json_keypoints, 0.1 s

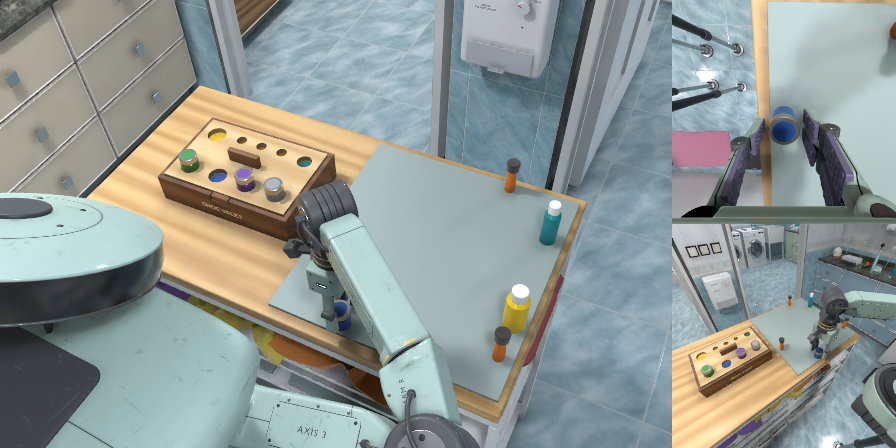R 494 -87 48, 0 0 -100, 100 1 0, 48. Base. Camera -36 -449 997, 55 36 -75, 48 -88 -8
{"arm": {"points": [494.1, -86.5, 167.8, 460.3, -87.2, 47.8, 527.9, -86.2, 47.8]}, "base": [0.0, 0.0, 0.000]}

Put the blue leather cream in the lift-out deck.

{"arm": {"points": [494.0, -86.6, 167.5, 480.4, -86.9, 47.5, 507.9, -86.5, 47.5]}, "base": [0.0, -0.1, 0.000]}
